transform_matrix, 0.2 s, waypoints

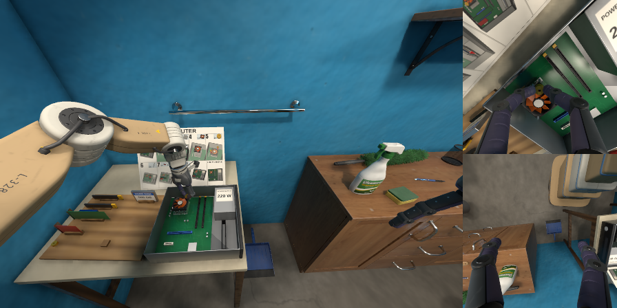R 300 -365 1109, 0 0 -100, 0 100 0, 126, tips 0 -74 146, 0 74 147. L 499 245 857, 0 0 -100, -51 -86 0, 11, tips 0 13 146, 0 -14 146. Base. Camera 108 9 1392, 79 9 -61, 11 -99 0
right matrix: -1.000 0.000 -0.002 0.300 0.000 1.000 0.000 -0.365 0.002 0.000 -1.000 1.109; gripper: 0.126; thumb: 0.000 -0.074 0.146; index: 0.000 0.074 0.147
left matrix: 0.859 -0.512 0.002 0.499 -0.512 -0.859 0.001 0.245 0.002 -0.002 -1.000 0.857; gripper: 0.011; thumb: 0.000 0.013 0.146; index: 0.000 -0.014 0.146
base: 0.000 0.000 0.000

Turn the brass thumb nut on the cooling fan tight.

right matrix: -1.000 0.000 -0.001 0.299 0.000 1.000 -0.001 -0.365 0.001 -0.001 -1.000 1.109
left matrix: 0.859 -0.512 0.004 0.499 -0.512 -0.859 0.001 0.245 0.002 -0.003 -1.000 0.860; gripper: 0.000; thumb: 0.000 0.010 0.145; index: 0.000 -0.010 0.145
